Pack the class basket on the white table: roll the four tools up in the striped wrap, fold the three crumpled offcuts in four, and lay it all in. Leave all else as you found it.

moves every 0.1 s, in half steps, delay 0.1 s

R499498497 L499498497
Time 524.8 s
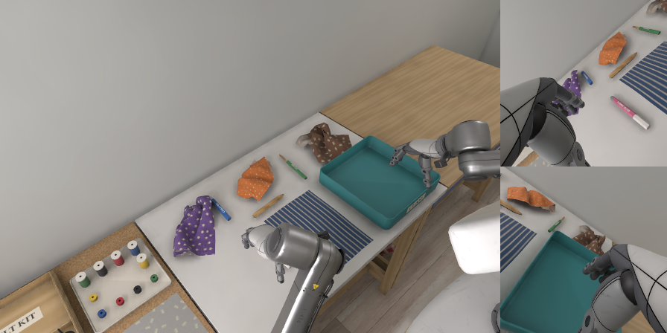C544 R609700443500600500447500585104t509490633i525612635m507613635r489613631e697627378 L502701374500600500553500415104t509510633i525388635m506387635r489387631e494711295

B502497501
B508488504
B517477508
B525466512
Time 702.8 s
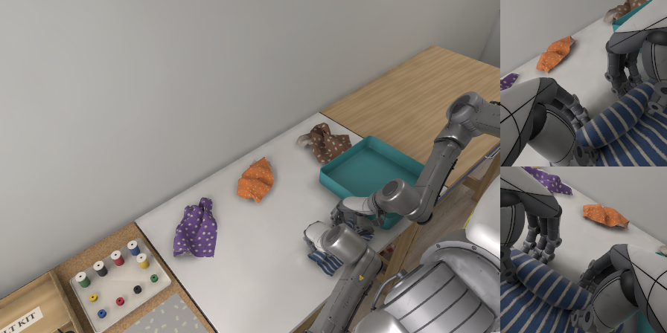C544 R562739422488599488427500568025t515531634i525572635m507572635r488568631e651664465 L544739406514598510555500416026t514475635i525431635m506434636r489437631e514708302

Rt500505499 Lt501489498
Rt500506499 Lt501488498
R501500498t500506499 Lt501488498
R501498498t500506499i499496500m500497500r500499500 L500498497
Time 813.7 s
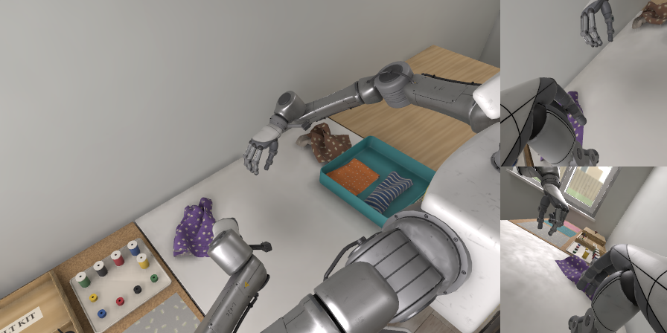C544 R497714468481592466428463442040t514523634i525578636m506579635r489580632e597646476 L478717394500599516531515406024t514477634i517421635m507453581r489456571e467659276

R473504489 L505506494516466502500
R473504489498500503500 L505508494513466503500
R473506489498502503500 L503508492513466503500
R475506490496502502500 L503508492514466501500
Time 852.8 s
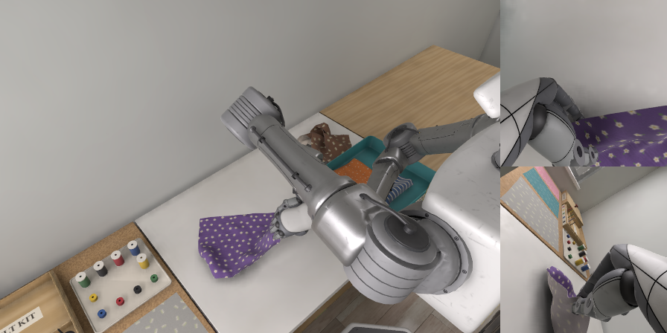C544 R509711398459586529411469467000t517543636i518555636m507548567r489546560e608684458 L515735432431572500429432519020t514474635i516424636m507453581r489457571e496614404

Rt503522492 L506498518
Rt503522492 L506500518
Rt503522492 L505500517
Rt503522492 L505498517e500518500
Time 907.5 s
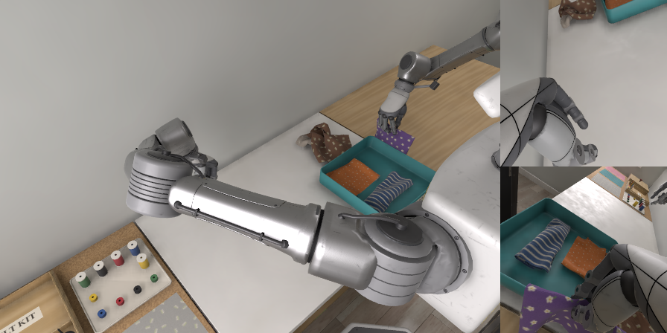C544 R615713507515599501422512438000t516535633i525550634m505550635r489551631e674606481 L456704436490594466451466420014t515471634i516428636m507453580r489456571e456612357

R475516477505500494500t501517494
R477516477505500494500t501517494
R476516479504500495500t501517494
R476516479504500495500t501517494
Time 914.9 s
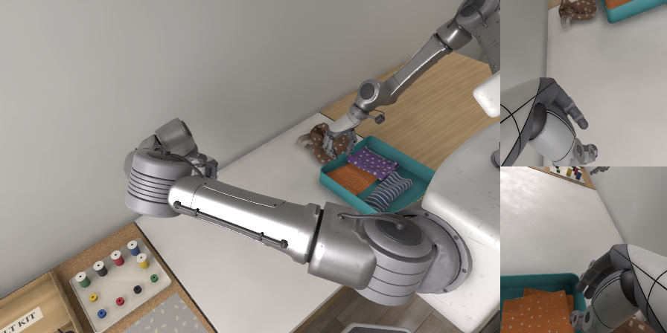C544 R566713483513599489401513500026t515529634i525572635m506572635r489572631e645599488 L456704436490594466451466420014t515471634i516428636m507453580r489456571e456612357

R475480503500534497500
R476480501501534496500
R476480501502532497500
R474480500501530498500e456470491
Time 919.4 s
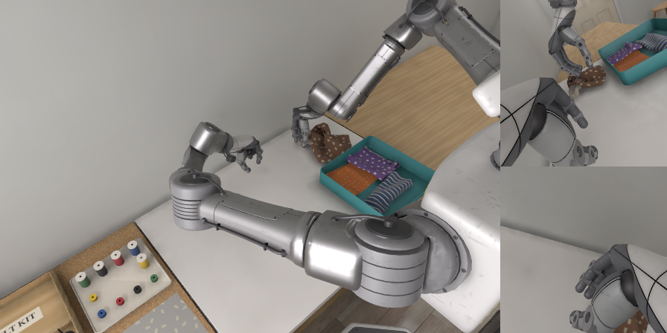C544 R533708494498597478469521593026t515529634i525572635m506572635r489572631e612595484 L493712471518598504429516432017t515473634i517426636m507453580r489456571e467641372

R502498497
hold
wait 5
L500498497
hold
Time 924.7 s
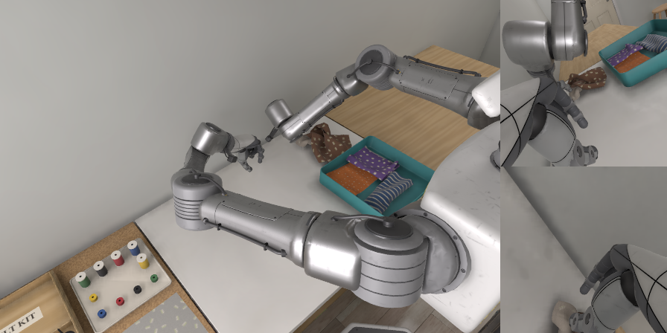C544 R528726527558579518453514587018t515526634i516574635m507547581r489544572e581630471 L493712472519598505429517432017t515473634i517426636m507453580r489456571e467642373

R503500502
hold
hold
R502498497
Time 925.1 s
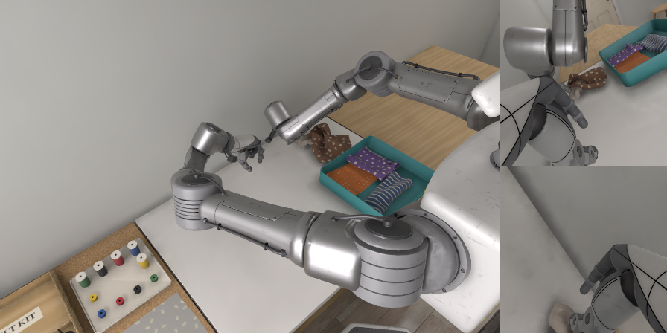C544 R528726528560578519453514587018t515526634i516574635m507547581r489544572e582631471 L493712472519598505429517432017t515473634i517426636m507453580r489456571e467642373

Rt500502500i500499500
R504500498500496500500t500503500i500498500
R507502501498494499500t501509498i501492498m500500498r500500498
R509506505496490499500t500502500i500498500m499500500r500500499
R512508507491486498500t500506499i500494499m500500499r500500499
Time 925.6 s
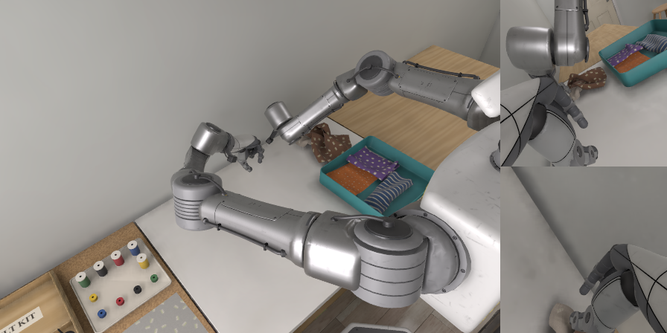C544 R529727528559578521450516585010t516532633i517569634m507547579r489544571e583631472 L493712472519598505429517432017t515473634i517426636m507453580r489456571e467642373

R514510508491482498500t499497501i499503501m500500501r500500501
R514512508491482498500t500502500i500497500
R514512508490482500500t499497501i499503501
R514512508490482500500i500502500
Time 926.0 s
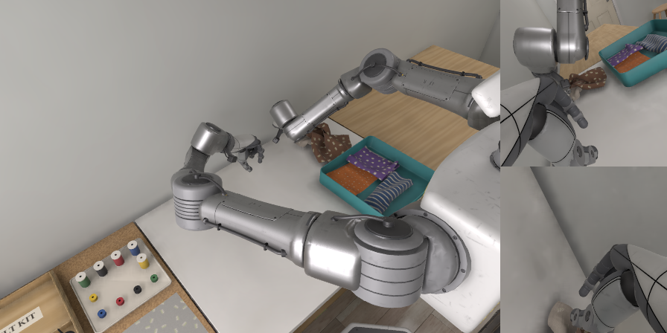C544 R531730530558578523441522578010t516532634i517569635m507547580r489544571e587631475 L493712472519598505429517432017t515473634i517426636m507453580r489456571e467642373

R512512507493486499500
R512512504496490499500i500501500
R510512503
R509514502
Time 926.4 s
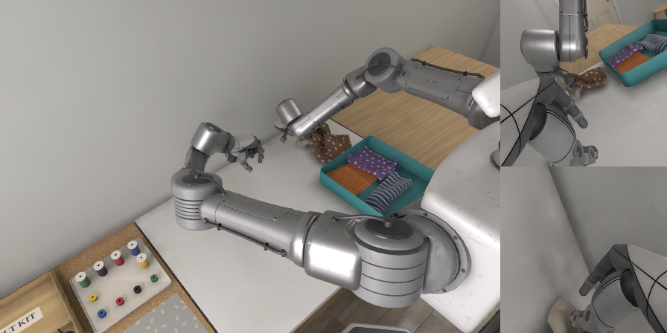C544 R533733532556579524434526570013t515530634i516571635m507547580r489544571e590633476 L493712472519598505429517432017t515473634i517426636m507453580r489456571e467642373

R509514502
R509514502
R509512502500500500500
R507512501
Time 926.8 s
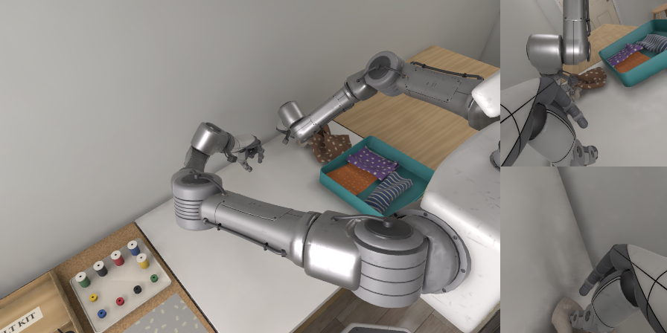C544 R534736533556579524434526570013t515530634i516572635m507547580r489544571e590636476 L493712472519598505429517432017t515473634i517426636m507453580r489456571e467642373

R508508496e493510492
R509504495
R507498495
R507500495
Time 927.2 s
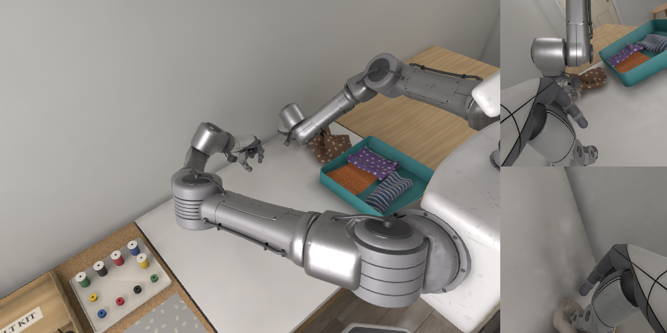C544 R536738533556579524434526570013t515530634i516571635m507547580r489544571e590636476 L493712472519598505429517432017t515473634i517426636m507453580r489456571e467642373

hold
hold
hold
R505498494t501504500i500497500
R506498492t501506500i500496500
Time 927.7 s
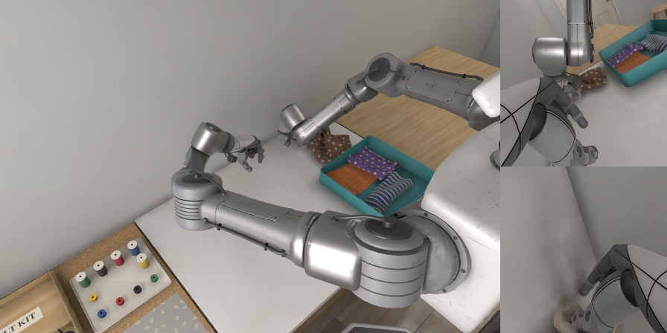C544 R536738532556579524434526570013t515530634i516571635m507547580r489544571e591635476 L493712472519598505429517432017t515473634i517426636m507453580r489456571e467642373

Ri500495500
Rt501505500i501495500
Rt501505500i501495500
Ri501495500
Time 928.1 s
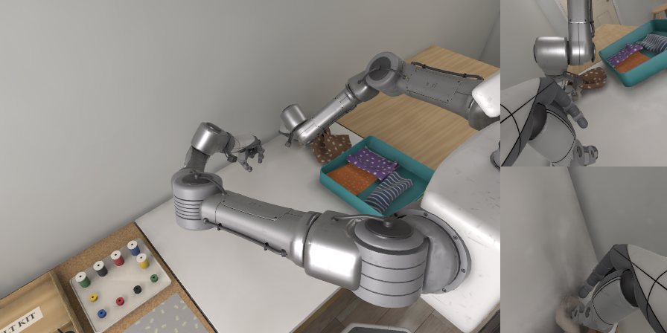C544 R536738532556579524434526570002t516537634i517565635m507547580r489544571e591635476 L493712472519598505429517432017t515473634i517426636m507453580r489456571e467642373

Rt501504500i500495500
Rt501504500i500495500
Rt501504500i501495500
R504496498t501504500i501495500
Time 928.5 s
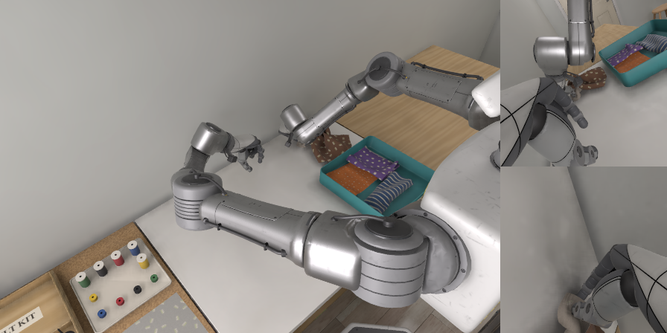C544 R536738532556579524434526570000t517542634i517560636m507547580r489544571e591635476 L493712472519598505429517432017t515473634i517426636m507453580r489456571e467642373

Rt501504500i501495500
Rt501505500i501494499
Rt501507500i501493498
Rt501506498
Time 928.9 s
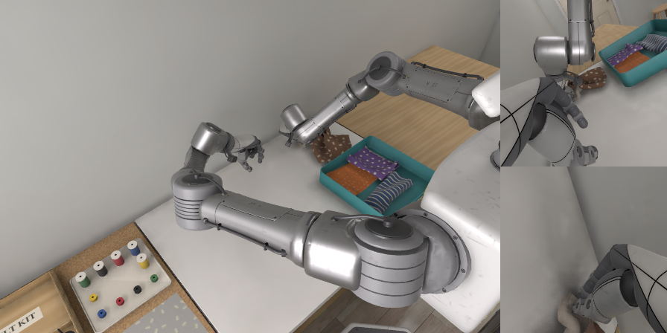C544 R537738532556579524434526570000t517543636i518557636m507547580r489544571e591635476 L493712472519598505429517432017t515473634i517426636m507453580r489456571e467642373

Rt502513495i502487495m500500498r500500498
R502498497t502520492i503480492m500500496r500500497
Rt502522491i503479491r500500497
Rt503522492m500500497r500500497
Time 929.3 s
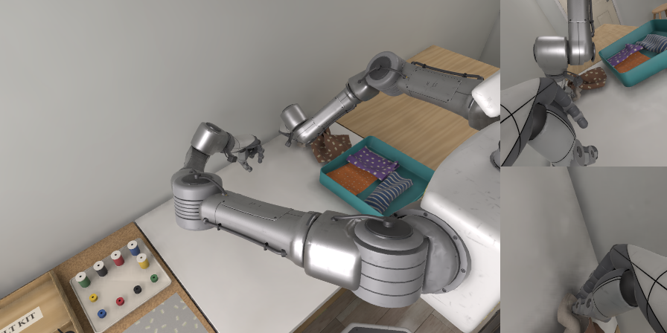C544 R537738532556579524434526570000t517543635i519556636m507547578r489544569e591635476 L493712472519598505429517432017t515473634i517426636m507453580r489456571e467642373

R502494497499500502500t503522492m500500497r500500497 L501496496
R502490497499500504500t502521492m500500497r500500497 L498496493
R502480494501502511500t502521492m500500497r500500497 L490492490499500502500
R503470492502504517500t502521492m500500497r500501497 L482490484496500505500
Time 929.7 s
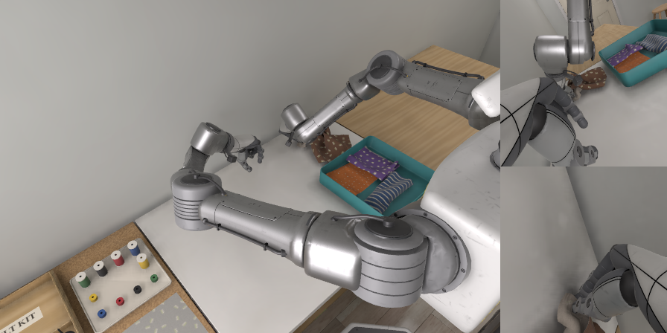C544 R536737531554581524433523571000t517544635i519556636m507547574r489544565e593633478 L492712471519598504429517432017t515473634i517426636m507453580r489456571e467641372

R505460491504504521500t502521492m500500497r500501497 L478486480493500505500
R506456489504504524500t502521492m500500497r500501497 L474484474493500505500
R506454487503504525500t502521492m500500497 L474484474492500507500
R504454488500506526500t502521492m500501497r500501498e539472518 L471484475492500507500
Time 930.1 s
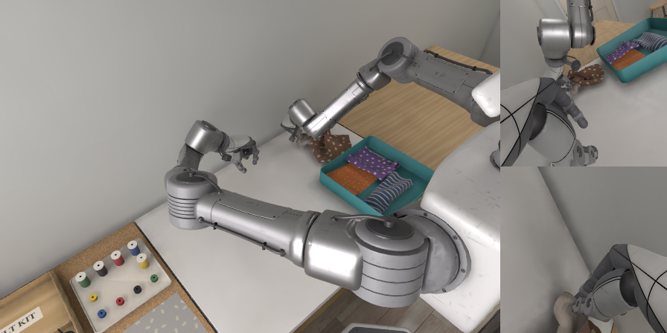C544 R536730530542587525432512573000t517544635i519556636m507547570r489545562e603625483 L487709467515599501428512431017t515473634i517426636m507453580r489456571e464636369

R503456487501504524500t502521492 L473484476493502505500
R500458484503504522500t502521492m500501499r500502499 L476488476493502505500
R498458480503502522500t502521492 L477490477493502505500
R493458479501502521500t502521492 L479488478493502505500
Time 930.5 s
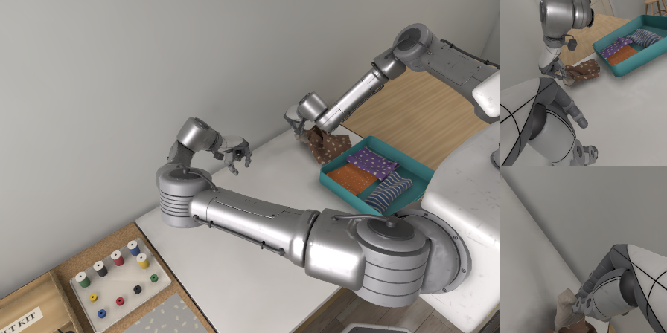C544 R535720527527593525434498575000t517544635i520556636m507548568r489546560e613620487 L481707462511599495427505432017t515473634i517426636m507453580r489456571e462632368

R492462478501500518500t502521492 L480488477495502503500
R490462477501500518500t502521492e519490505 L481490475495502503500
R490460477502500520500t502521492 L480492477495502503500
R490460477504500518500t502521492 L480490477495502503500
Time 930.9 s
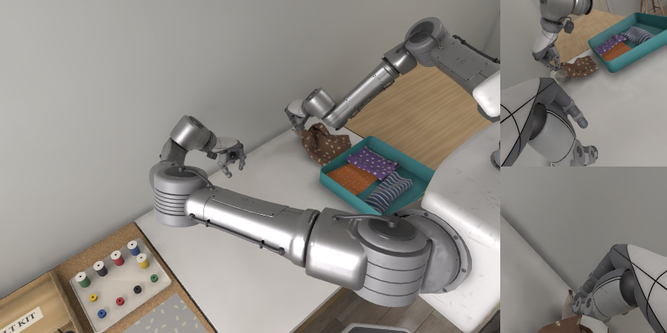C544 R532711522511596527435487575000t517544635i520556636m507548568r489547560e619617488 L476705457508599491426500433017t515473634i517426636m507453580r489456571e461629366

R492462478502500517500t502521492 L480490477495502503500
R491462475501500518500t502521492 L482490478495502503500
R490460477502500520500t502521492 L482490478495502503500
R490462477502500520500t502521492e516500502 L482490478495502503500
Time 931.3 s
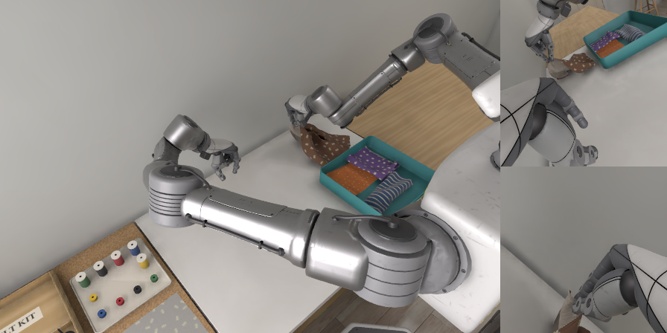C544 R530704518500596528437478575000t517544635i520556636m507548568r489547560e625617489 L472703453506599488425496434017t515473634i517426636m507453580r489456571e459627364

R490464477502500517500t502521492e510496503 L482492478495502503500
R488468473502500514500t502521492 L483492479495502503500
R484476469501498511500t502521492 L485494480495502503500
R480482467503496510500t502521492 L488494483495502503500
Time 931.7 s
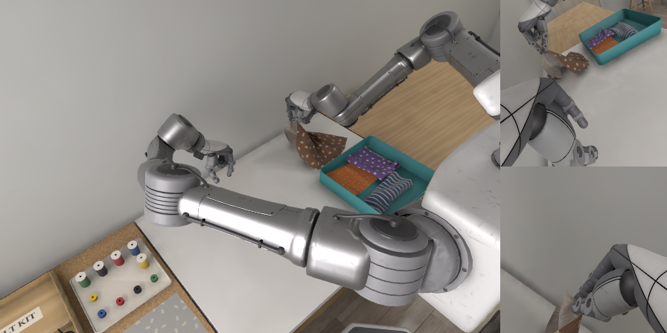C544 R527697513489595530440470574000t517544635i520556636m507548568r489547560e627616489 L468702448503599484424492435017t515473634i517426636m507453580r489456571e458624362

R479486463501496508500t502521492 L491494485
R477488461501496506500t502521492e478504498 L491494485496502502500
R478490460501496506500t502521492e476500499 L491494485
R477488461501494506500t502521492e477506500 L491494485
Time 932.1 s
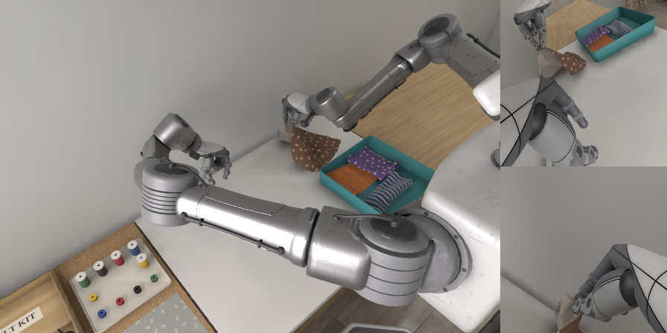C544 R522695506483594530440466572000t517544635i520556636m507548568r489547560e624617489 L465701445501598481424489436017t515473634i517426636m507453580r489456571e458623361

R477488461502494504500t502521492e478510498 L491494485498500503500
R477488461502496504500t502521492e474510497 L491494485496502502500
R477490461502496507500t502521492e474510497 L493496487496502502500
R479488463502496507500t502521492 L492496488
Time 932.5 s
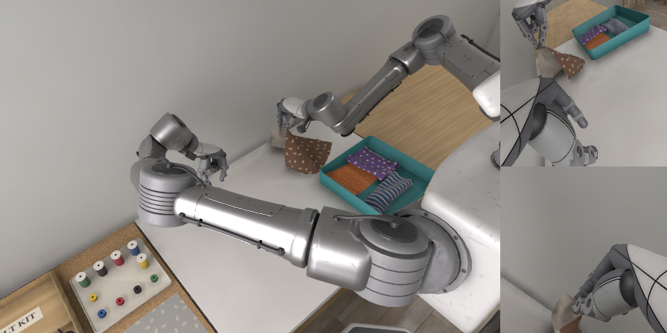C544 R516692497478593531439462570000t517544635i520556636m507548568r489547560e620618488 L462700442500598479423486437017t515473634i517426636m507453580r489456571e457622360

R478490460501494506500t502521492 L493496487496500502500
R477488461501494506500t502521492 L491494485496502502500
R480488467501496506500t502521492 L493494487498502503500
R484490469502496504500t502521492e478506495 L494494488
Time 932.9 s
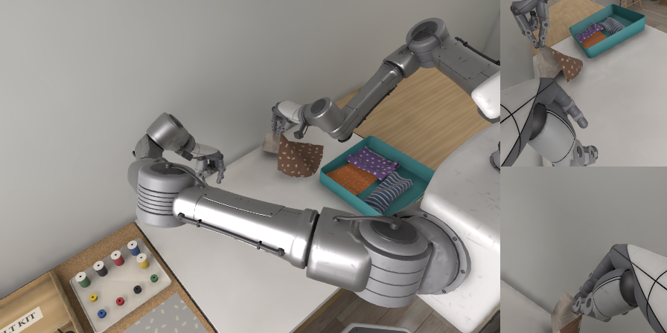C544 R511690490474592530438460567000t517544635i520556636m507548568r489547560e616620488 L460700440499597477423484438017t515473634i517426636m507453580r489456571e457621359

R489494476502498504500t502521492e478502495 L496496492499500502500
R494496485t502521492e485500496 L498496493497500500500
R498496493t502521492e491504498
Rt502521492
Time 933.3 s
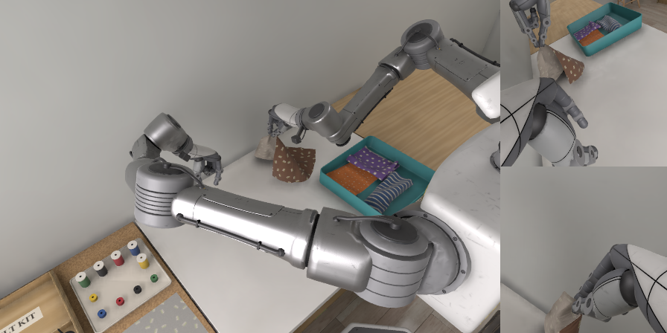C544 R508689486471591531438458566000t517544635i520556636m507548568r489547560e614620487 L459699439498597475423483439017t515473634i517426636m507453580r489456571e457620359

R503500500500498500500t502521492
Rt502521492
Rt502521492
Rt502521492
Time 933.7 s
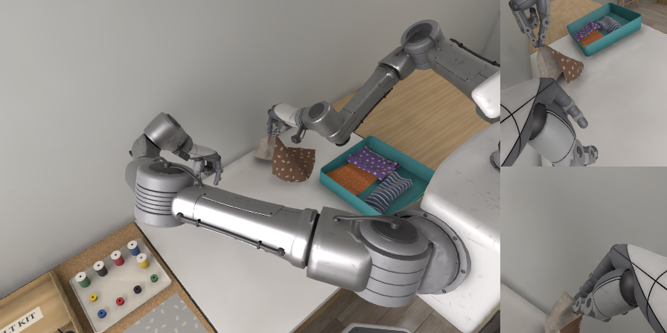C544 R508689486471591531437458566000t517544635i520556636m507548568r489547560e614620487 L459699439498597475423483439017t515473634i517426636m507453580r489456571e457620359

Rt502521492
Rt502521492
Rt502521492 L503498500
Rt502521492
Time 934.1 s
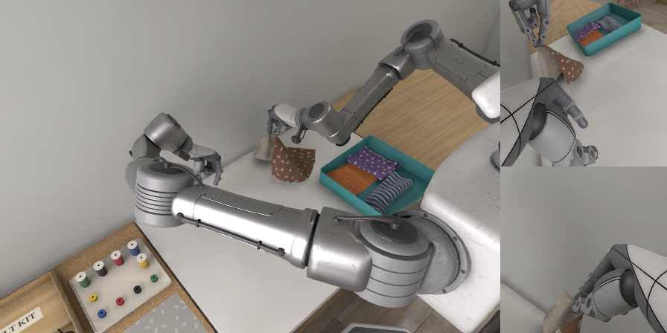C544 R508689486471591531437458566000t517544635i520556636m507548568r489547560e614620487 L459699439498597475423483439017t515473634i517426636m507453580r489456571e457620359

Rt502521492 L504498498
Rt502521492
Rt502521492
Rt502521492
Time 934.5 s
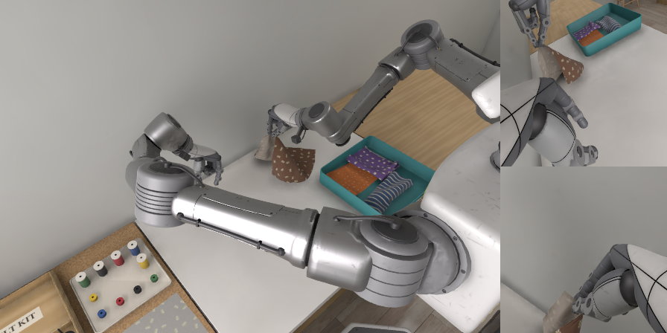C544 R508689486471591531437458566000t517544635i520556636m507548568r489547560e614620487 L459699439498597475423483439017t515473634i517426636m507453580r489456571e457620359

Rt502521492
Rt502521492
Rt502521492
Rt502521492 Lt499504500i499496500
R502496497t502521492 L504498498501498498500t499505500i499495500
R502488497t502521492 L506498499501492496500i500496500
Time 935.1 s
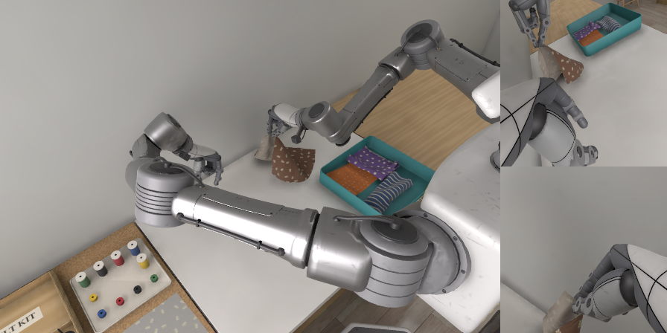C544 R508689486471591531437458566000t517544635i520556636m507548568r489547560e614620487 L459699439499597476423483438021t514475634i516424636m507453580r489456571e457620359

R504480495498500499500t502521492 L507500498498486493500
R505474494496502499500t502521492 L510502497497482490500
R505470494496502499500t502521492 L511502499498478486500
R505466491t502521492 L511500499498476486500
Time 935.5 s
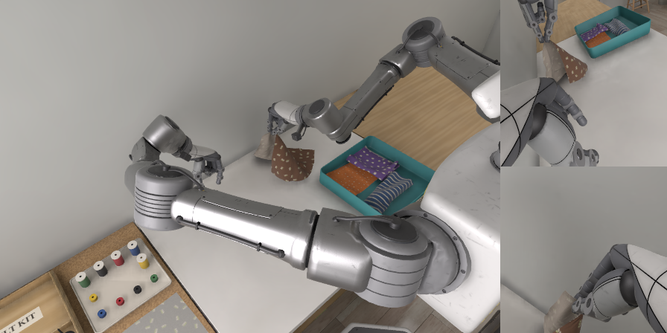C544 R509685485472591529438460567000t517544635i520556636m507548568r489547560e615617487 L461700439507596475429487431024t514477634i517422636m507453580r489456571e456622357

R505464491497500498500t502521492e498470499 L511500499498476486500
R505466491t502521492e498470499 L512502497498474486500
R505466491496500499500t502521492e501474498 L512502497500474484500
R505466491496500499500t502521492e501474498 L512502497500474484500
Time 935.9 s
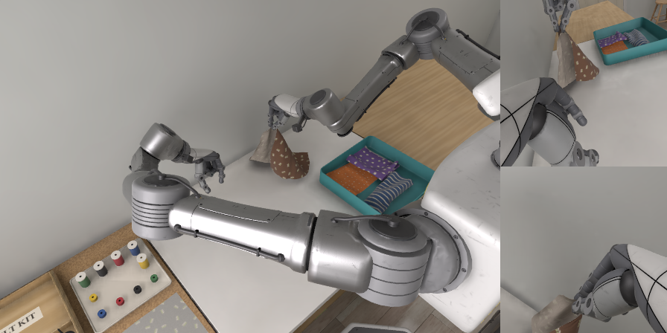C544 R509679483473592527437462568000t517544635i520556636m507548568r489547560e616611487 L464700439522595476442493419024t514477634i517422636m507453580r489456571e454625353

R505464494496500499500t502521492e504474498 L511500499498474486500
R506464492496502499500t502521492 L511502499498474486500
R505466491497502498500t502521492 L514504496498476483500
R503462490497500498500t502521492 L511500496498476483500
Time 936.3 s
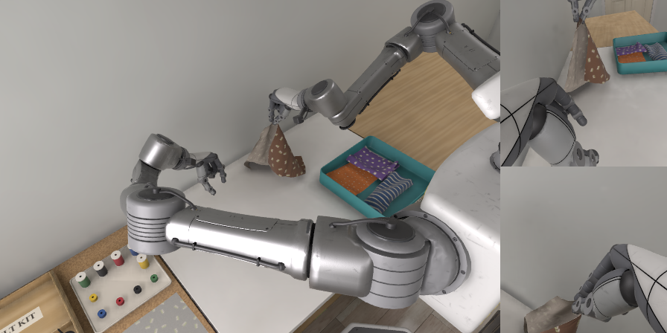C544 R510671482474593524438464570000t517544635i520556636m507548568r489547560e617605487 L466701439536591480458497409024t514477634i517422636m507453580r489456571e453628347

R505466491497500498500t502521492 L511502496498474486500
R506464492496500499500t502521492 L514502498498474486500
R506464492496500499500t502521492e502474497 L514502498498474486500
R506466492496500499500t502521492e501472496 L515504497501474486500
